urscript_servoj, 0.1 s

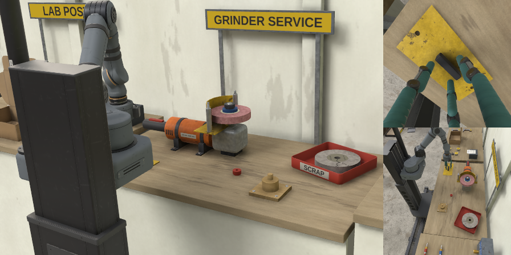R joints -63 38 38 128 -3 15 111, 399 265 35, 0 0 -100, 100 -1 0, 56. Torso joints 750. Camera -927 -972 753, 77 54 -33, 55 -83 -6
servoj([-1.1007, 0.6660, 0.6719, 2.2385, -0.0526, 0.2605, 1.9332])
rq_move(143)
set_torso([0.750])

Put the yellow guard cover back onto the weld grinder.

servoj([-1.1062, 0.6739, 0.7179, 2.2350, -0.0356, 0.2075, 1.9408])
